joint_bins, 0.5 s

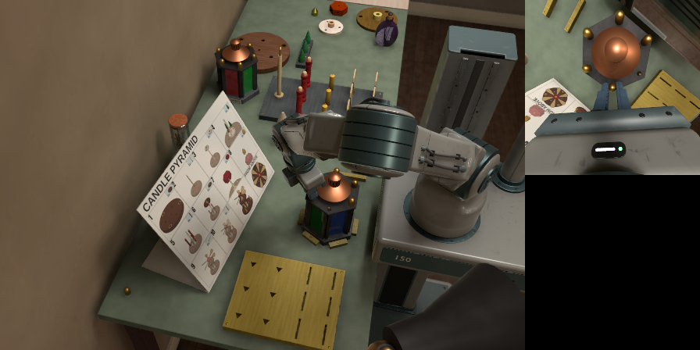R joints 32 47 -67 137 49 45 92, 38 -296 158, -17 19 -97, 75 66 0, 13. Torso joints 609. Base. Camera 838 -208 1145, -63 -16 -76, -24 97 0

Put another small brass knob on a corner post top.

130 129 131 128 131 126 127 0 128 128 128 128
